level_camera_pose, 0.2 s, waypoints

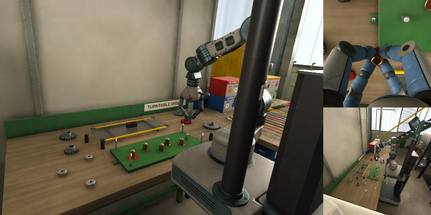R 163 329 950, 2 100 6, -98 1 18, 14, tips 0 -16 157, 17 0 157, 0 17 156, -16 0 157. Base. Camera 443, 2 30 96, 100 -6 0
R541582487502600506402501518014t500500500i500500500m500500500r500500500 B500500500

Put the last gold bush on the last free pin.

R537582469502600504402502517000t500511494i481499489m500486493r515498492
